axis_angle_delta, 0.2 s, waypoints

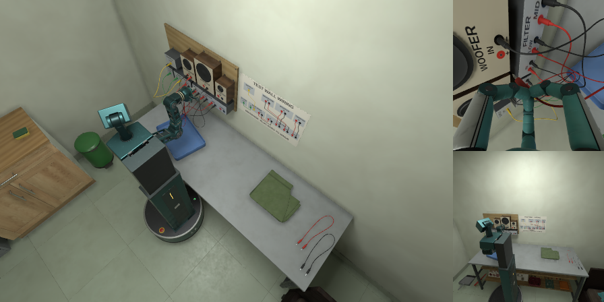R 163 -538 421, 36 -66 -67, 32 76 -57, 0, tips 0 -5 134, 9 5 138, -9 5 137. Base. Camera -827 156 1620, 36 -37 -86, -73 -68 0

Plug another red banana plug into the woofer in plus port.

position: -0.4 -3.4 -1.2; rotation: 0.67 -0.36 0.65 3.4; gripper: 1.4; thumb: 0.0 1.4 -1.2; index: -2.4 -1.4 -2.6; middle: 2.5 -1.4 -2.6
base: -0.1 0.0 0.0
